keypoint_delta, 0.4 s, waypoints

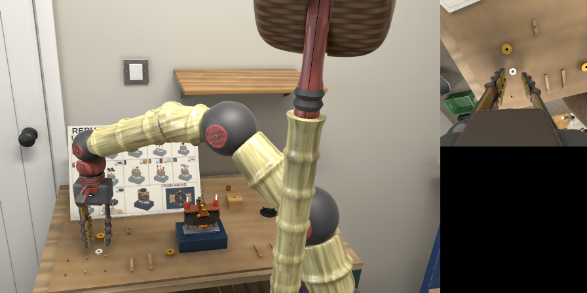R -307 705 975, 1 100 0, 100 -1 -4, 38. Base. Camera 766, 2 39 92, 100 -5 0

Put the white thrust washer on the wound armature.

R501534503505500500491501501 B500500500
